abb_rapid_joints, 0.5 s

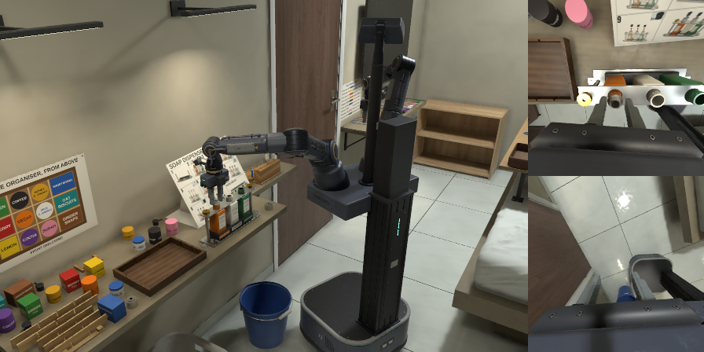R joints 34 15 8 95 -22 63 70, 401 -439 197, 0 0 -100, -100 -4 0, 55. L joints -53 -47 -90 75 -61 85 -34, 117 701 169, 0 1 -100, 25 -97 -1, 33. Torso joints 580. Base. Camera -1305 1409 982, 76 -50 -41, -56 -83 -2
T_ROB_R: MoveAbsJ [33.7,15.1,8.2,94.5,-22.3,63.2,70.4], vmax, fine, tool0;
T_ROB_R: g_MoveTo 55.1;
T_ROB_L: MoveAbsJ [-52.9,-46.8,-90.2,75.1,-61.3,84.6,-34.3], vmax, fine, tool0;
T_ROB_L: g_MoveTo 32.7;
Set_torso [579.8];
Set_base [0.0,0.0,0.0];

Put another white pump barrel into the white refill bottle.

T_ROB_L: MoveAbsJ [-52.6,-44.8,-89.8,73.6,-59.2,86.1,-35.4], vmax, fine, tool0;
Set_base [0.1,0.0,0.0];
